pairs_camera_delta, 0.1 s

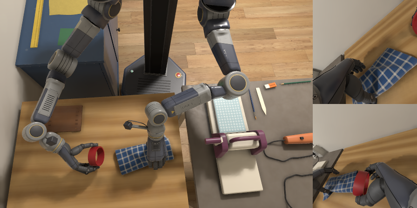R -244 208 825, 81 -1 59, 5 100 -5, 69, tips 15 5 124, 21 89 126, 4 88 125, -13 83 122, -28 85 109. L -19 212 878, -5 34 94, -6 -94 34, 83, tips 15 3 125, 21 -96 125, 4 -93 126, -13 -96 122, -28 -93 108. Base. Camera 939, 4 -35 -94

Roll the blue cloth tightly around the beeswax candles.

R: position x=+0 y=+0 z=+0 grip=-15 thumb thumb_x=+0 thumb_y=+19 thumb_z=-1 index index_x=+0 index_y=-11 index_z=+0 middle middle_x=+0 middle_y=-7 middle_z=-1 ring ring_x=+0 ring_y=+0 ring_z=+0 | L: position x=+0 y=-1 z=+1 rotation rx=+0.0 ry=+0.0 rz=+0.1 grip=+2 thumb thumb_x=+0 thumb_y=+0 thumb_z=+0 index index_x=+0 index_y=+0 index_z=+0 middle middle_x=+0 middle_y=-4 middle_z=-1 ring ring_x=+0 ring_y=-1 ring_z=+0 little little_x=+0 little_y=-5 little_z=-2
